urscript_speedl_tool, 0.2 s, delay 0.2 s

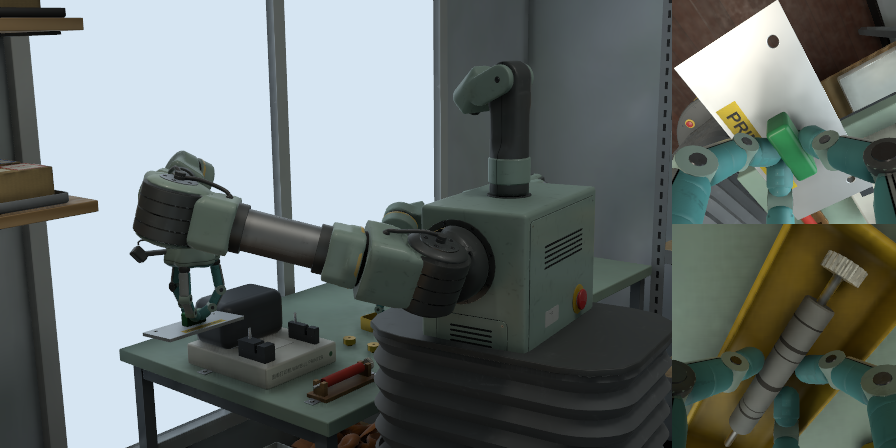R 128 638 1922, -1 100 0, -75 -1 -67, 22, tips 0 -24 146, 13 10 144, -14 10 144. L -255 462 1498, 0 100 0, -74 0 67, 10, tips 0 19 146, 6 -7 142, -7 -7 142. Base. Camera 658, -1 20 98, 100 3 0

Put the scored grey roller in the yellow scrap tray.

speedl(in_tool([0.000, 0.001, -0.054, 0.00, 0.00, 0.00]), a=5) # right
rq_move(186) # right
set_thumb([0.000, -0.007, 0.000]) # right
set_index([0.002, 0.005, 0.002]) # right
set_middle([-0.005, 0.005, 0.002]) # right
speedl(in_tool([0.000, 0.000, 0.000, 0.00, 0.00, 0.00]), a=5) # left
rq_move(255) # left
set_thumb([0.000, 0.000, 0.000]) # left
set_index([0.000, 0.000, 0.000]) # left
set_middle([0.000, 0.000, 0.000]) # left
set_base([0.000, 0.000, 0.00])
